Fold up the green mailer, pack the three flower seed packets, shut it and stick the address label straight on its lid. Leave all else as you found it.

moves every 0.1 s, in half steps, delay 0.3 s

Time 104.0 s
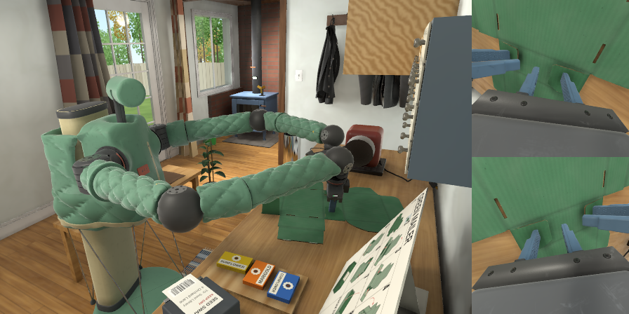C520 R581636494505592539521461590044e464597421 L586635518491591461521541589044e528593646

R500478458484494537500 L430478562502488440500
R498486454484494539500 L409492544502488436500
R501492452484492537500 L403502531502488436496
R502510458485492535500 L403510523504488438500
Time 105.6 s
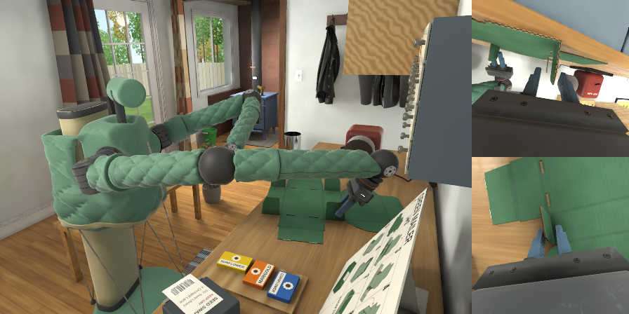C520 R580635477447584512522501597022e486583458 L539628545590539479522500597036e518572672

hold
hold
R502504498500500500496 L502502498500502500496
L504502498
hold
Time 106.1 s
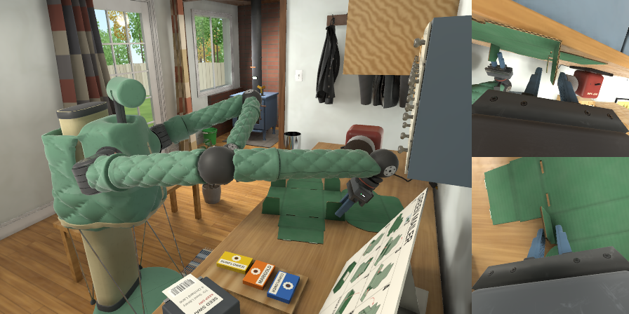C520 R580634477447584512522500597022e486583457 L539628545590539479522500597033e518572672

L502504498500500500496
hold
L502504498500500500496
R502504496500502500496
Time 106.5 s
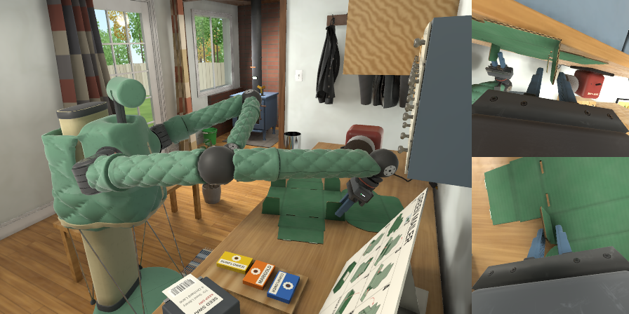C520 R580634477447584512522500597022e486583457 L540628545590539479523500597025e518572673

L500504498500500500496
R502504498500500500496
L500504496502500500496
R502504498500500500497
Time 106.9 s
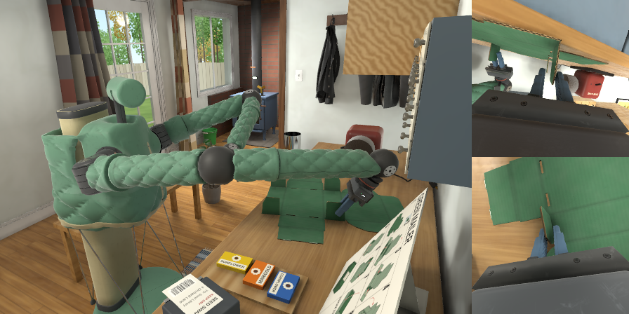C520 R580634477447584512523500597014e486583457 L540628545590539479523500597017e518572673

L502502496500500500497
R502504496502500500497
L502504498500500500497
hold
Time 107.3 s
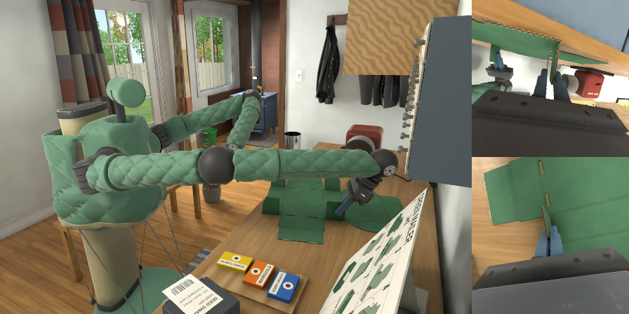C520 R580634477447584512523501597004e486583457 L539628545590539479523500597010e518572672

L500504498500500500497
hold
R500504496500500502506 L502502498502500504500
R502506496 L510500497504500516500
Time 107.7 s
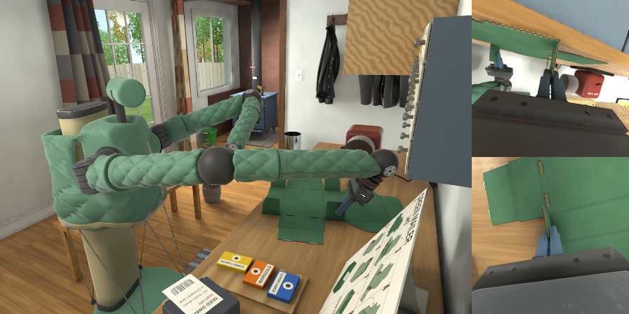C520 R580634477447584513523500597002e486583457 L540628545590539479523500597003e518572672

R502506498498500500500 L521498494509498535500e492490519
R500504498497500492500 L533496491515498556506e498512522
R496502498496500482500 L541498490517500570500e501516512
R492500499495498469500 L547502488519500576500e505510494
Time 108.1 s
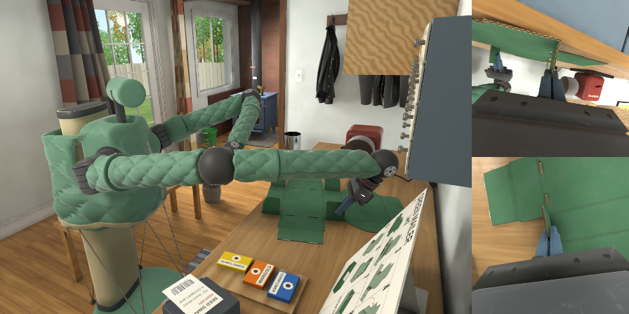C520 R580634477447584513523500597003e486583457 L541628545586546479523500597002e518571673

R488496501492498457500 L550504485519498578506e509500473
R484494502489498449506 L550512483519498580500
R479492506487498443500 L550518483519498580500
R477494508488498441500 L548528484515498570500e524528438
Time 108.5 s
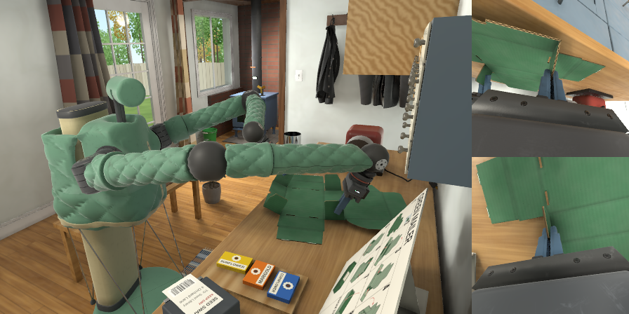C520 R579633477461592508523501597003e481577449 L548626543554584488524499597003e518573674

R475496510490498439500 L546536486513498557500e520520438
R473500511490498439500 L539548488509498535506e514520455
R473504511488498439500 L535556487e511524473
R473508511488496439500 L525550492e505518492
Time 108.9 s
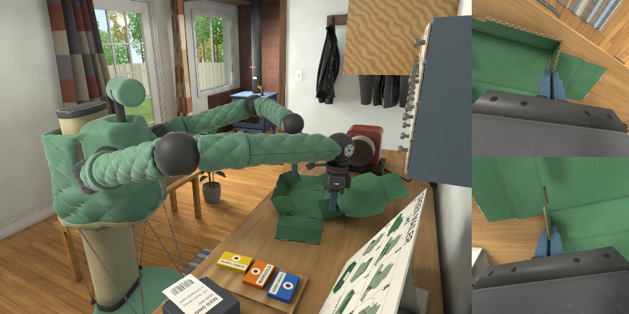C520 R575631477502600497524502597004e464564431 L557629541502600499523500597004e523577662

R471512509488496439500 L515538495
R469520509487498443500
R467526509487498447500e457496470 L503512494500500500500
R467536511490496457500e470506475 L503510494
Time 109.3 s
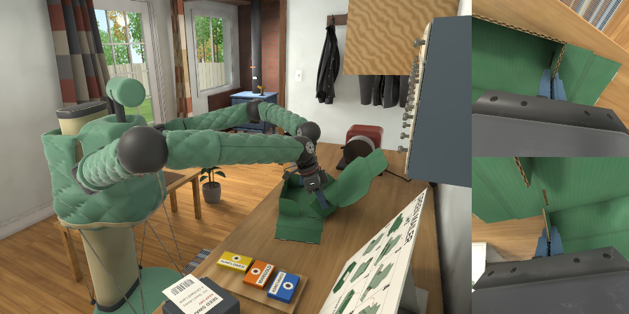C520 R570630479545588488524501597003e447556418 L563637539492600502523500597003e525582655

R473546509494496475500 L503506494
R481548506499498492500 L503504494
hold
hold
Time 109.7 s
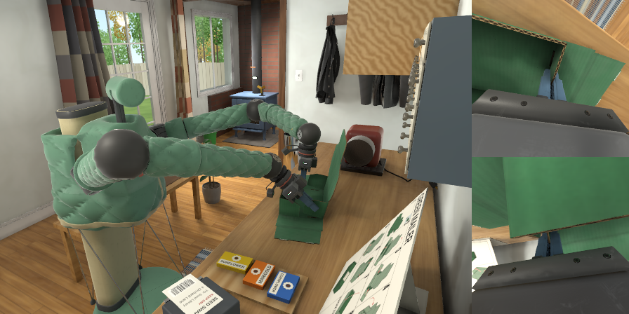C520 R564633481574565482524500597003e437556411 L563637539492600502524500597003e525582654

R500522502500498500500
hold
hold
R502520500500498498490 L502504496500500500490
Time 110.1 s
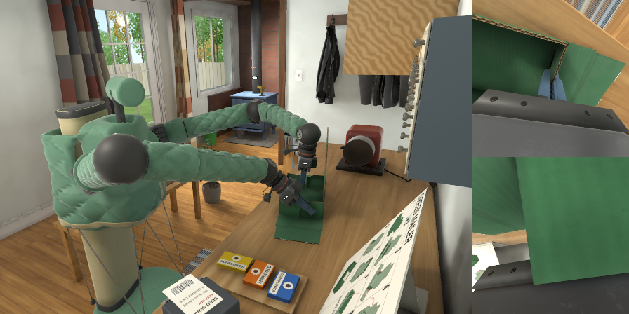C520 R562635481574565482524500597003e437559410 L563637539492600502524500597003e526582654

L502504496500500500519
hold
hold
hold
L502500498
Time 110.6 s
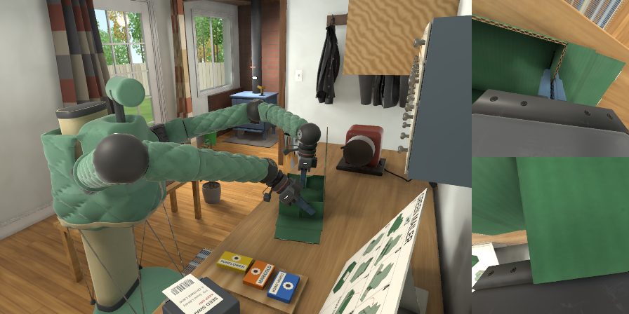C520 R562636481574565482524500597003e437559410 L563637539491600502524500597003e526582654

L502484498
L504462500
L504436504497500494500
L500422516492502483513
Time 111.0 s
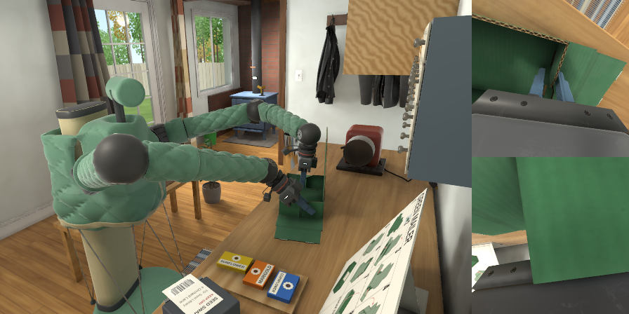C520 R562636481574565482523500597002e437559410 L563637539492600502524500597022e526582654

L492440545483504462500e466456599
L481478573477504446525e452474650
L472514588472506437500
L466536579472506435513
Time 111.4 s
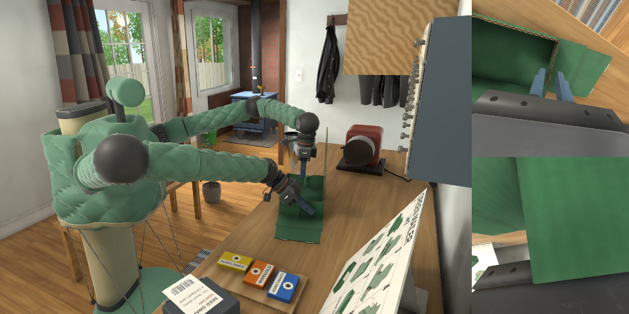C520 R562636481574565482523500597002e437558410 L563625541497600499524502597022e524577658

L468554563476506439500
R500520496502502496500 L469564551475504441500e445536617
R501518494513502493500 L474560540481504450500e455538590
R501518492523502490500 L479546528486504460500e466538567
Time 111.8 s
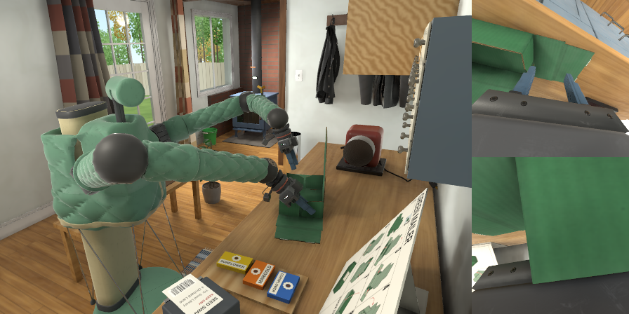C520 R562635482574565483523500597002e437559410 L558624557538590481530507595060e513577689

R501518492525500490500 L503532512490502475500
R501518492519500492500 L531516495
R500518496507500495500 L544510486
R502518498496500498500 L546508484
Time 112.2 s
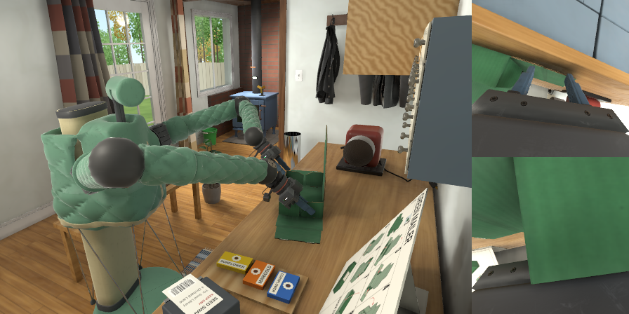C520 R562635481575565488523491597002e434562407 L551635566567567468536509593060e505586707

R504518502484500500500 L532504483500504504500
R504518504478498504500 L518502482495508508500
R503520506478496502500 L513498471486518517500
R504520504482496502500e514478519 L516490461476532524500
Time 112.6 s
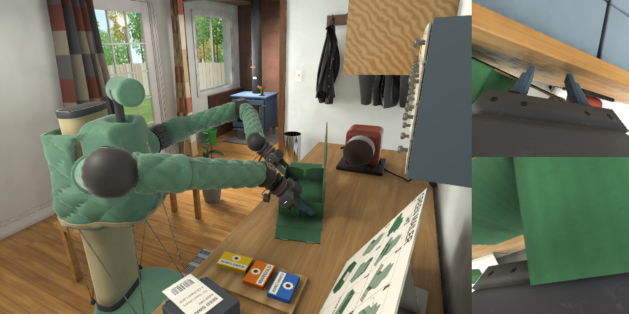C520 R562635481576564492523484596002e432564405 L558638565570564466536509593060e506589706

L517476449465542527500
L513464447458544522500
L509444447458542518500
L505428450462534515500e495504508
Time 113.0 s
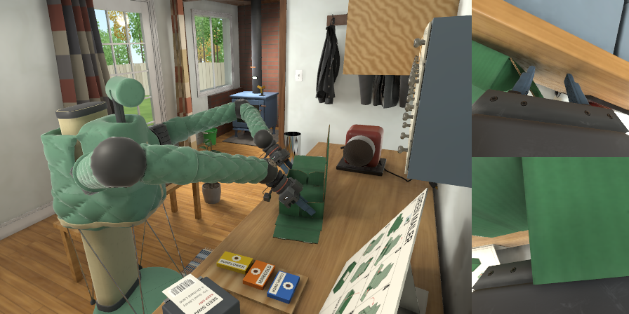C520 R562635481574565483525497597003e436560409 L561636560557566452547522586060e505590707

R502518500 L503440446475522512500e507496491
L502472442489510507500e519490470
L504496434503498506500
L509514427516486505486
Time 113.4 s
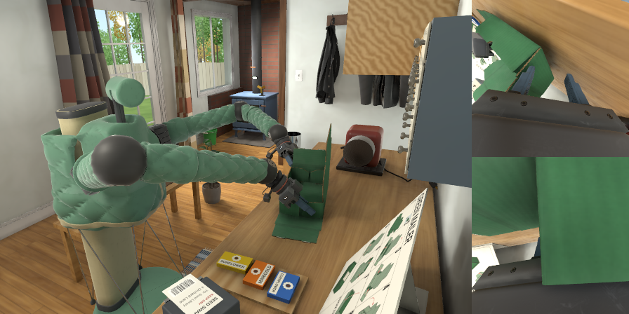C520 R562636481574565483524498597005e436560409 L563626550530555422563549560060e505593709

L521532430534472501500
L530542443549460495486
L534540455553456489500
L535540465549458487495e527418388
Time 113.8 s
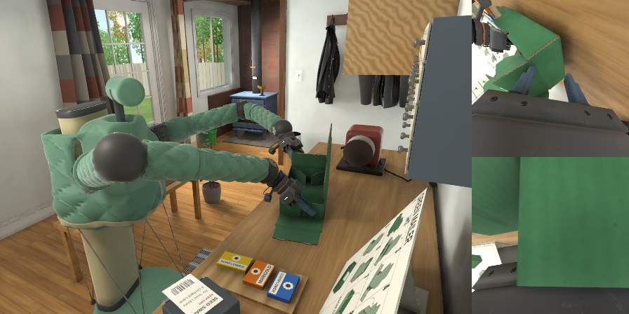C520 R562636480573565480526500597008e437559410 L563620542527556421562553558050e509589701

L530546477543462488500e520432397
L531568489539464488504
L521584490533472491500
R506508499500500500500 L506508497500500500500
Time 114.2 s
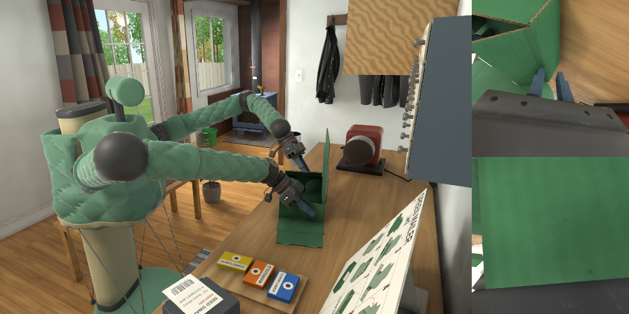C520 R562636479573565478528501596011e437558410 L568624536547575452546526585023e515572682

L506508497496506504500
L508510499
hold
hold
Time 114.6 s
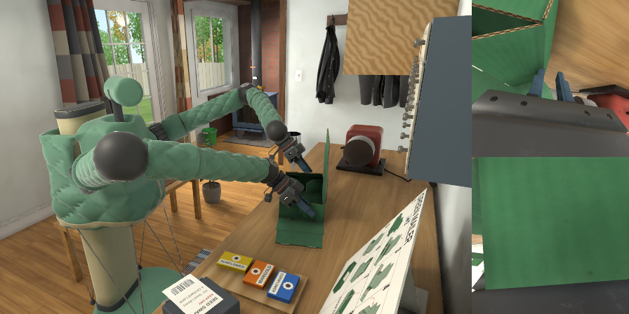C520 R562636478572565476530502595007e439558412 L570623537557577471533511594025e516565673

R499508506
hold
hold
L497512492498502502523
